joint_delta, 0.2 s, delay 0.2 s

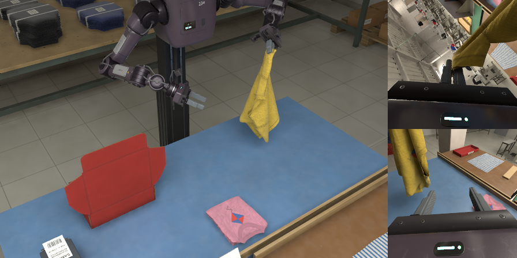R joints -14 37 17 120 -56 -3 32, 489 -202 373, 65 67 -37, 75 -64 16, 70. L joints 43 71 -41 129 -24 -13 -44, 547 107 546, 73 -64 -24, 26 59 -76, 3. Torso joints 931. Base. Camera 1726 -1052 1350, -67 44 -60, 55 83 -1

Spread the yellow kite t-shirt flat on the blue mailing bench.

L500500500500500500500502 B500500500
